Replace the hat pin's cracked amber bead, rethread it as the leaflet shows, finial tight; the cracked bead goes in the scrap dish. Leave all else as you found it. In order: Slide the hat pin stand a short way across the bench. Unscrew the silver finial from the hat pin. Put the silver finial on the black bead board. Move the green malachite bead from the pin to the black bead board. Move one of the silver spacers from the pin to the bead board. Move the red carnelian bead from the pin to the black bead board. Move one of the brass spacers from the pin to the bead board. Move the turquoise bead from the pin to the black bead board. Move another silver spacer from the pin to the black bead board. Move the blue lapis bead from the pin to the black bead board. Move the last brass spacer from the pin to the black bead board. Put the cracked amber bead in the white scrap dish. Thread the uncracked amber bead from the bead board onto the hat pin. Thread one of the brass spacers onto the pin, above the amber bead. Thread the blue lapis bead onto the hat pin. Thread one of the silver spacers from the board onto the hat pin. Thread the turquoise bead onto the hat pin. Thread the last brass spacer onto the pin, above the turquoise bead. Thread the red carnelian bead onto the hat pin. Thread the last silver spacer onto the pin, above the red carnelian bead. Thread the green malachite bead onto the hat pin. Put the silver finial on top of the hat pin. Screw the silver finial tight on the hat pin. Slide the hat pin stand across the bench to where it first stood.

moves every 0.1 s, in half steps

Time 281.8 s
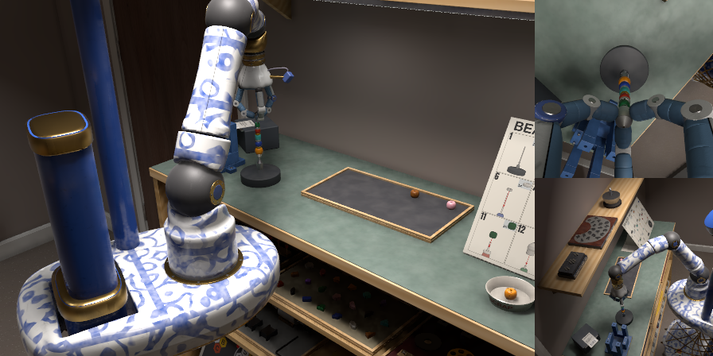C525 R486627625500600500428500431014t500485632i513507632m487506632e479547545

hold
R498498498
hold
R500502500
R500504500
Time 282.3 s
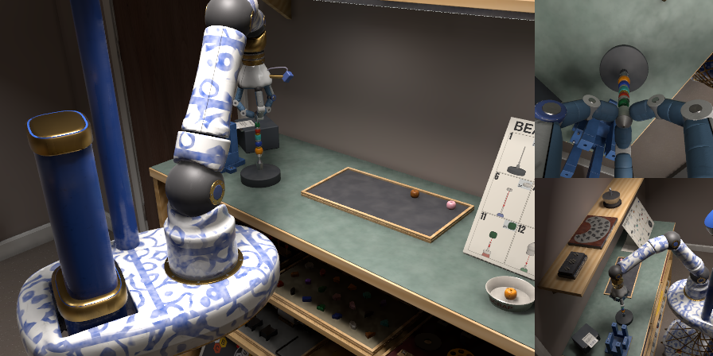C525 R486626624500600500428500431014t500485632i513507632m487506632e479547545

R500504500
R500504498
R500506498
R500504500m503499498
R500500500t500502499i497498498
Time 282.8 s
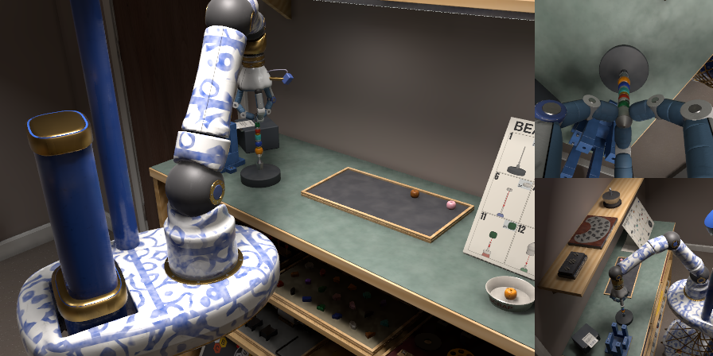C525 R486628624500600500428500431014t500485631i513507632m487506632e479548545

hold
hold
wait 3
R502498498500508500500
R502498498500544500500
R500498500500582500500
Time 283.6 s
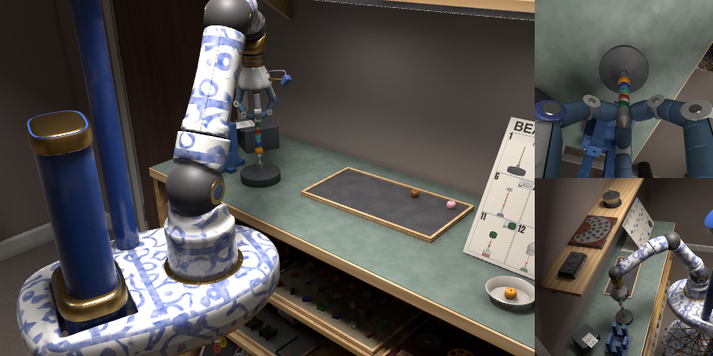C525 R486628624500600500413500450014t500485632i513507632m487507632e479547545

R500498500500598500500t500503499i496498498m505497497
R500500498500602500500t500503498i496497497
R502500498500602500500i495497497m506497496
R502500500500602502500t500503498
R500500500500602500500
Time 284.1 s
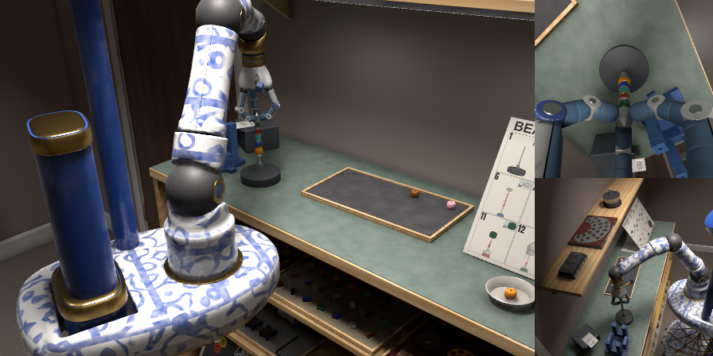C525 R486628624500600500411500545013t500485631i513507632m487507632e475547546

R500500500500602500500
R502500500500602500500
R502500498500602500500
R502500498500602500500
R502500500500604500500
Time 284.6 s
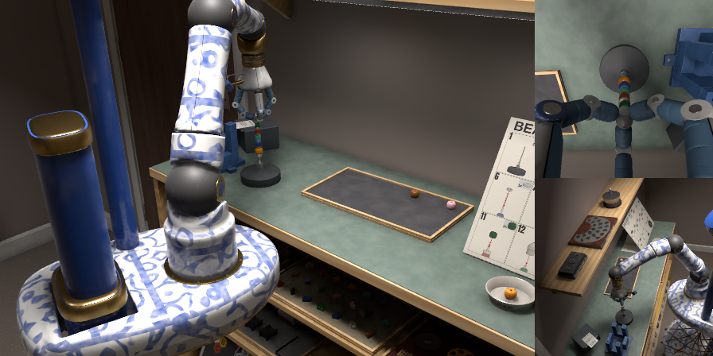C525 R486628624500600500488500599013t500485631i513507632m488507632e471547546

R502500500500604500500
R502498498500602500500
R502498498500602500500
R502500500500602500500e478500504
R500500500500602500500
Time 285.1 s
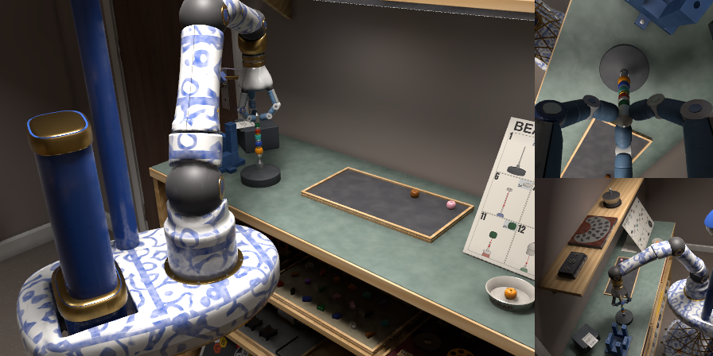C525 R486628625499600500577501564013t500485632i514506632m488506632e467547548

R500500498500600498500
R502498498500602498500i494498497m504497497
R500498500500604500500
R502500500500604500500
R502500500500602500500
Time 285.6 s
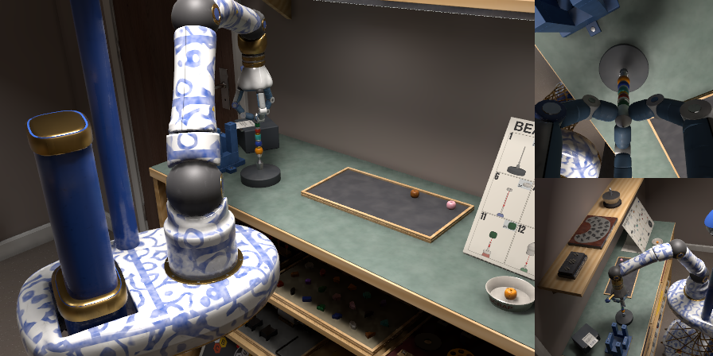C525 R486628624500600500596500471013t500485632i513506632m488506631e462547549

R500498498500602500500
R500498498500602500500
R502500500500602498500
R502500500500604498500
R502500498500602500500
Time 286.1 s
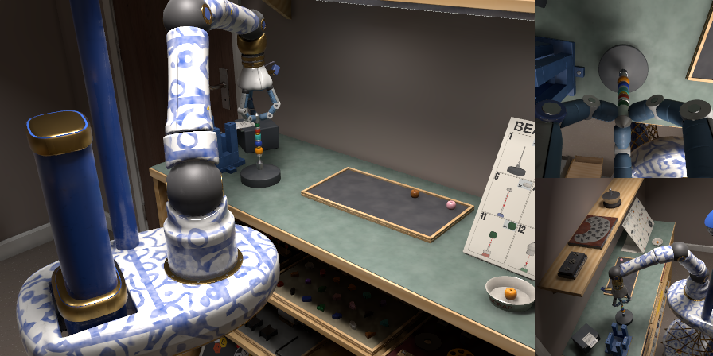C525 R486628625500600500529500404013t500485632i513506632m487506632e458548550

R502500498500596500500
R502498498500560500500
R502498498500520500500
hold
hold
R502500498t500503498i497499498m504499498
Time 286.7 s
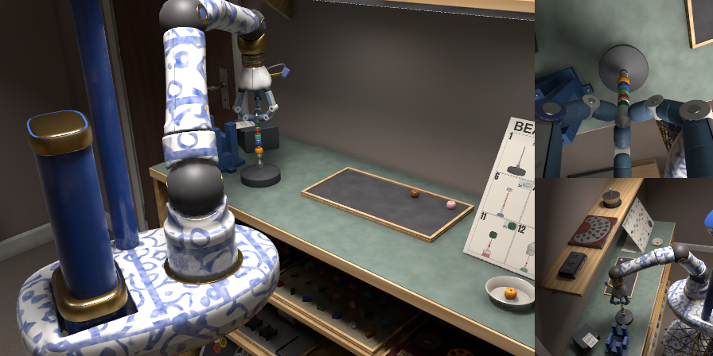C525 R485628625500600500493500400013t500485632i512507632m487506632e456548550

R502500498500496500500t500501499i499500499m501500499
Rt500499500i501500500m499500500
R502500498500490500500t500499500i501501500m499501500
R502500500500452500500t500498500i502501500m499501500
R500500500500412500500t500497500i502501500m498502500
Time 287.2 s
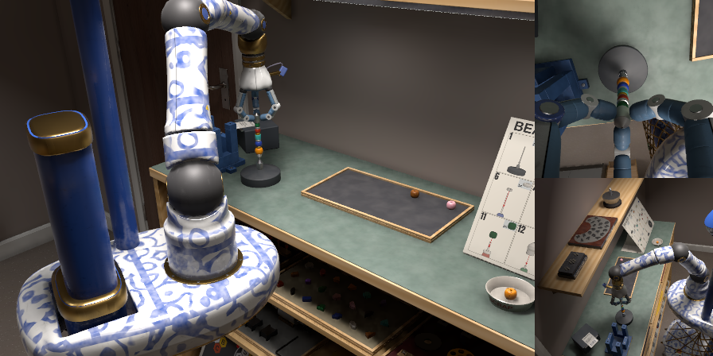C525 R486628624500600500519500402018t500482632i514508632m484507632e457548550

R500500500500394500500t500496500i503502500m498502500e512498497
R500500498500390500500t500498500
R500498500500392500500i502502500m499502500
R500498500500394500500
R500500500500392500500
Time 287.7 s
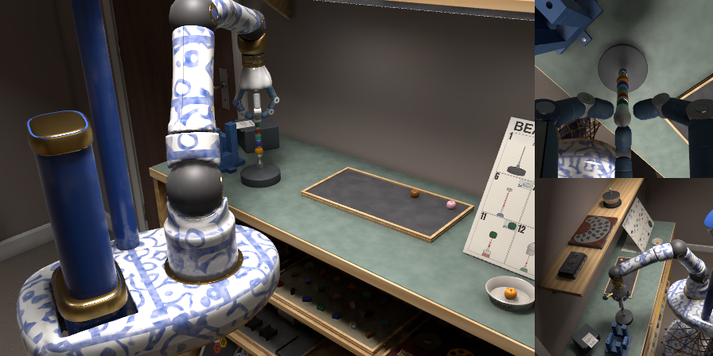C525 R486628624500600500594500467024t500480632i517510632m483509632e461547549

R500500500500392500500i501500501
R500498498500394500500
R500498498498394502500
R500500500498394502500
R502500502500392500500
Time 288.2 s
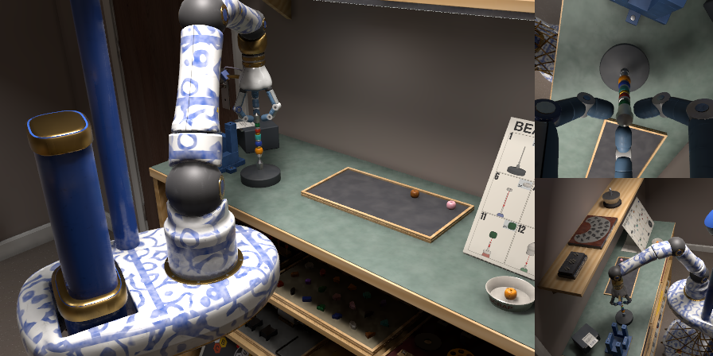C525 R486628624500600500577500564024t500480632i518510633m483510632e466547548

R500500500502394500500m500501501
R500500498500392500500
R500498500500394500500
R500498500500392500500e508500499
R500500498500394500500
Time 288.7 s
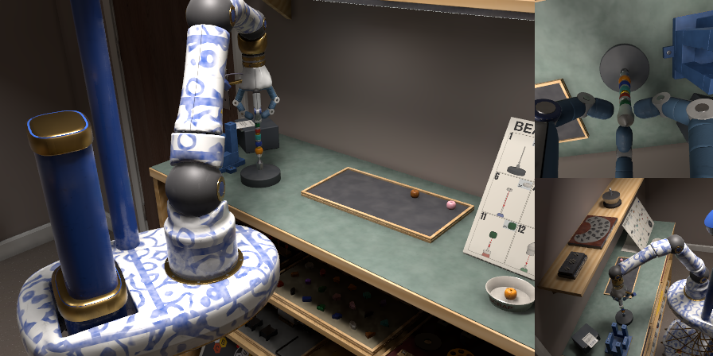C525 R486627624500600501483499599025t500480632i518510633m483511633e470546546

R500500500498394500500
R502500500498392500500
R500500500500392500500
R498498500500394500500
R500498500500394500500
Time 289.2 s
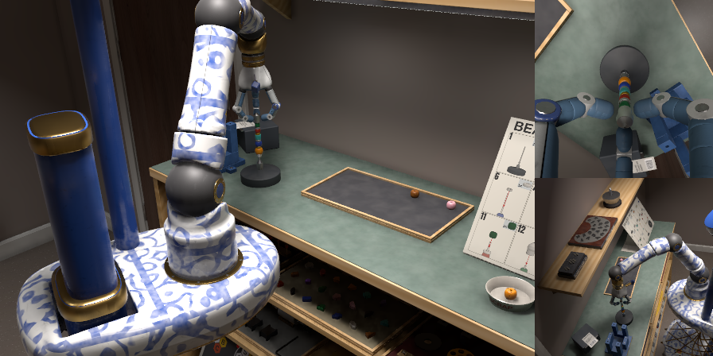C525 R486627624500600500406500535025t500480632i518510633m483511633e474547546

R502500500500392500500
R500500498500394500500
R500500498500394500500
R500500500500394500500
R500500500500394500500
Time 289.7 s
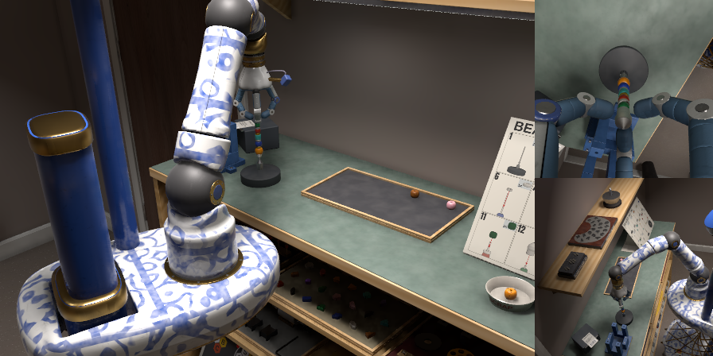C525 R486628624500600500422500438025t500480632i518510633m483511633e479548545

R500498500500400500500e510502499
R500498500500438500500
R500500500
R500500498500498500500
hold
R500500500t500502501i497499500m503498500
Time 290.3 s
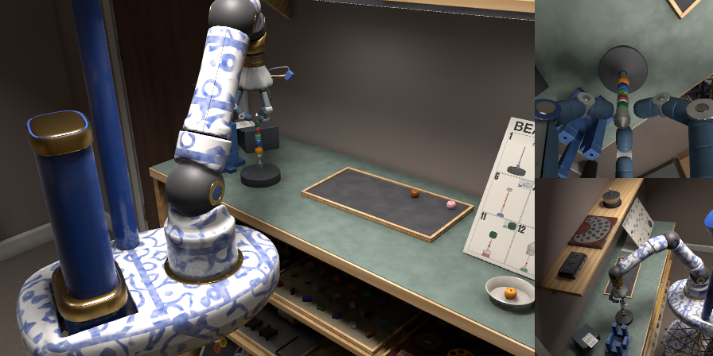C525 R486627624500600500451500413025t500480632i518510633m483511633e481548544

Rt500505501i495498500m505497500
Ri495498500
Rt500505500i495497500
Rt500500499i495497499m500500499
Rt500499499i495497499
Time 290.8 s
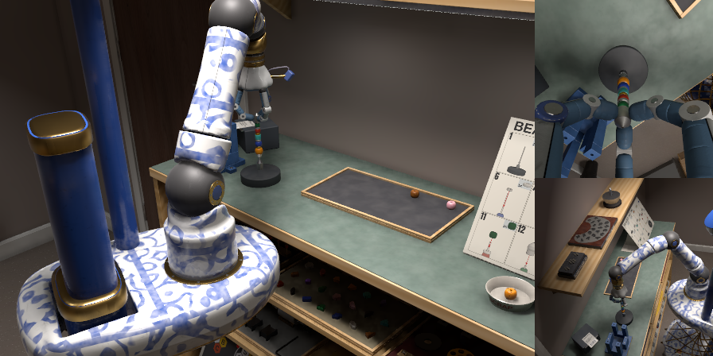C525 R486627624500600500451500413015t500484633i512507633m486509634e481548545

Rt500502498i498499498m504497497
Rt500505498i496498497m507495496
R500500500500508500500t500505498i496497496
R500500500500546500500i495497496
R500498500500586500500
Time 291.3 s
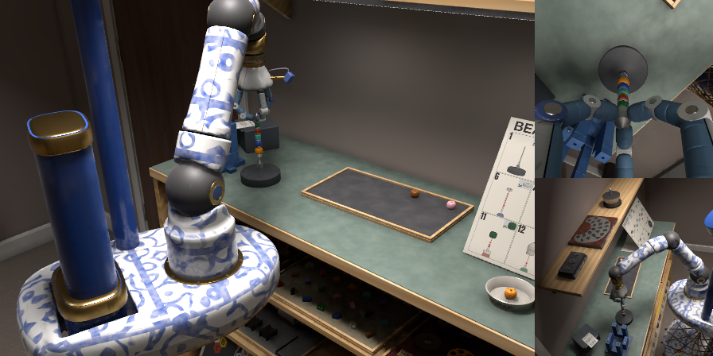C525 R486628624500600500431500428013t500485632i511506632m486508633e480548545

R500498500500604500500m506496496
R500500500500606500500t500504498i494497496m507496496
R502500500500608500500t500505497i493496495m508495495
R502500500500608500500
R502500500500608500500
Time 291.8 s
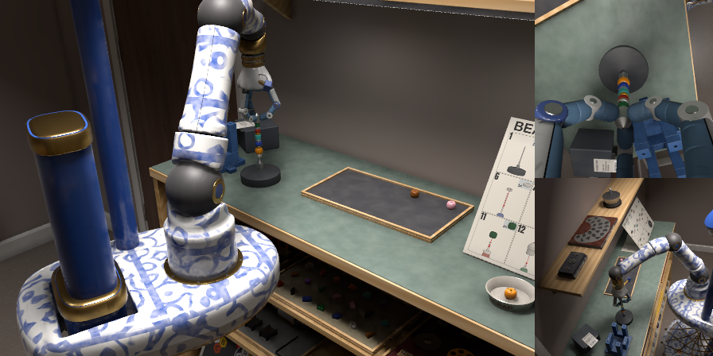C525 R486628624500600500403500523012t500486632i511506632m487509633e476547545

R502498500500608500500m507494495
R502498500500606500500
R502500500500608500500
R504500500500608500500
R504498500500608500500i493497495
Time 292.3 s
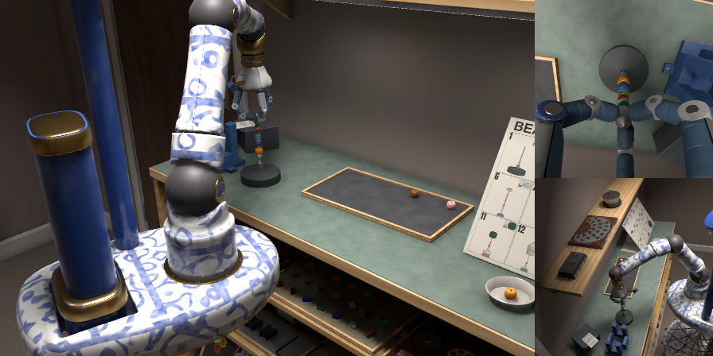C525 R485628624500600500469500595012t500486632i512506632m488509633e472547546

R504500498500606500500
R504500498500608500500
R504498498500610500500e480500505
R504498498500608500500
R502500498500608500500i491498495
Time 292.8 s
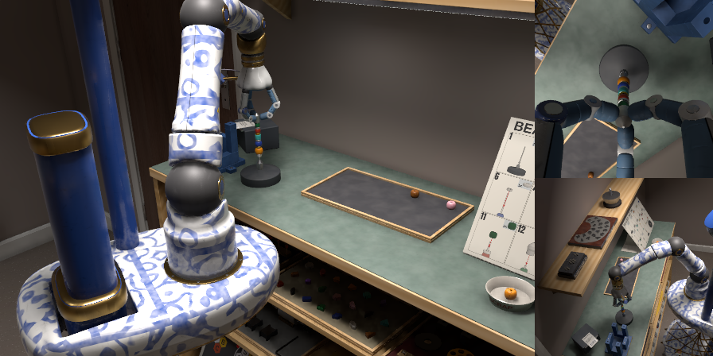C525 R485628625500600500566500575013t500486632i512506632m488509632e467547547

R502500498500608500500
R502498496500608500500
R502498496500606500500
R502500496500606500500
R502500496500608500500
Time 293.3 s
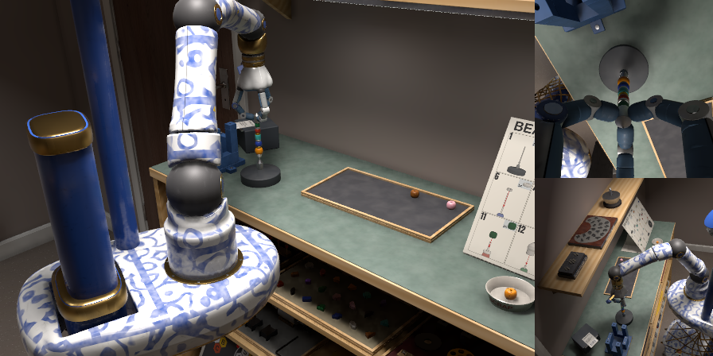C525 R486628625499600500598501481012t500486632i512507632m488509632e463547548

R500500496500608500500
R500500496500608498500
R500500498500606498500e475504506
R498500498500608500500
R498498498500608500500
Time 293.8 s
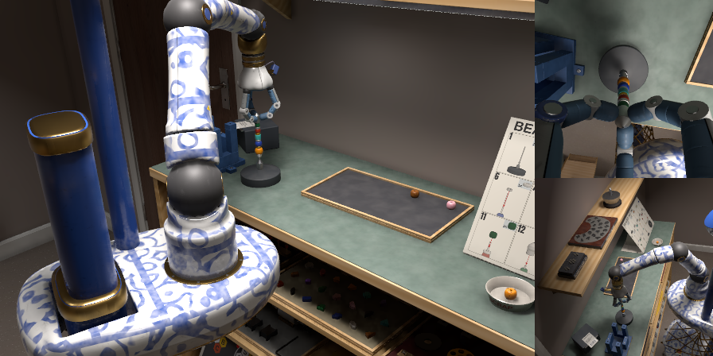C525 R486628625500600500533500406012t500485632i511507632m488508632e458548550

R498498498500600500500
R498500498500560500500
R498500498500522500500
hold
R498498500
hold
